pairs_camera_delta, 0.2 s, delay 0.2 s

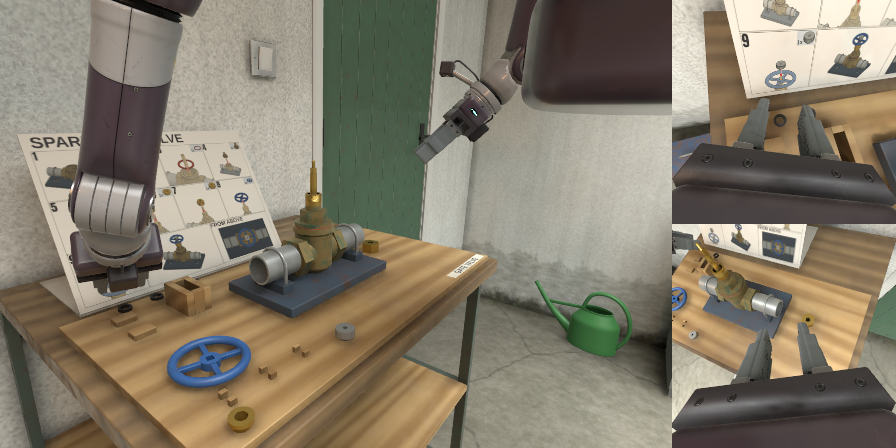R 168 -135 746, -71 65 28, 13 -27 96, 35. L -313 79 567, -41 46 79, 85 -12 51, 38. Base. Camera 297, 2 -96 -26

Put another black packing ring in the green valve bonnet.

R: position x=+0 y=+0 z=+0 | L: position x=-5 y=+31 z=+16
